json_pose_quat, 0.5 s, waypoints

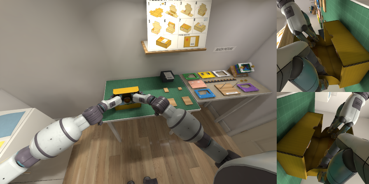R 651 -80 119, 91 -4 -40, 8 99 7, 3, tips 21 41 152, 30 59 153, 6 70 152. L 647 99 119, 91 7 -40, -11 99 -8, 2, tips 21 -42 152, 30 -59 154, 6 -69 153. Base. Head -9 49. Camera 164 -12 687, 65 -10 -75, -15 -99 0
{"right": {"position": [0.651, -0.080, 0.119], "rotation": [0.546, 0.052, 0.836, 0.010], "gripper": 0.003, "thumb": [0.021, 0.041, 0.152], "index": [0.030, 0.059, 0.153], "middle": [0.006, 0.070, 0.152]}, "left": {"position": [0.647, 0.099, 0.119], "rotation": [0.546, -0.069, 0.835, -0.004], "gripper": 0.002, "thumb": [0.021, -0.042, 0.152], "index": [0.030, -0.059, 0.154], "middle": [0.006, -0.069, 0.153]}, "base": [0.000, 0.000, 0.000], "head": [-0.150, 0.851]}

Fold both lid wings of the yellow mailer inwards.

{"right": {"position": [0.643, -0.080, 0.096], "rotation": [0.613, 0.050, 0.788, 0.019], "gripper": 0.000, "thumb": [0.024, 0.051, 0.150], "index": [0.029, 0.051, 0.150], "middle": [0.006, 0.069, 0.152]}, "left": {"position": [0.639, 0.100, 0.097], "rotation": [0.614, -0.069, 0.786, -0.007], "gripper": 0.000, "thumb": [0.023, -0.052, 0.149], "index": [0.029, -0.051, 0.150], "middle": [0.006, -0.068, 0.153]}, "head": [-0.151, 0.851]}
